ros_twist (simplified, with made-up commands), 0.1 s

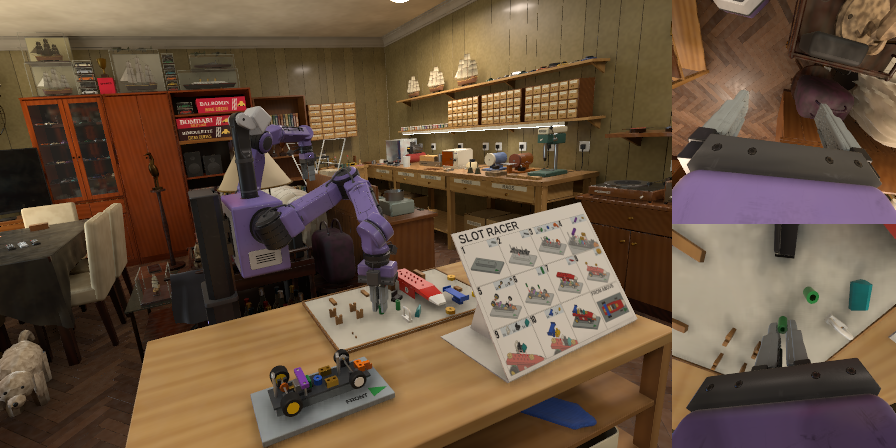R 259 -551 34, 0 0 -100, 68 -73 0, 12. L 417 404 288, 0 0 -100, 0 100 0, 94. Base. Camera -164 -1340 492, 36 90 -24, 91 -39 -9

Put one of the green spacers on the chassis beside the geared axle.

right_twist: {linear: {x: 0.000, y: 0.000, z: 0.029}, angular: {x: 0.00, y: 0.00, z: 0.00}}
right_gripper: {position: 0.010}
left_twist: {linear: {x: 0.000, y: 0.000, z: 0.000}, angular: {x: 0.00, y: 0.00, z: 0.00}}
left_gripper: {position: 0.094}
cmd_vel: {linear: {x: 0.000, y: 0.000}, angular: {z: 0.00}}
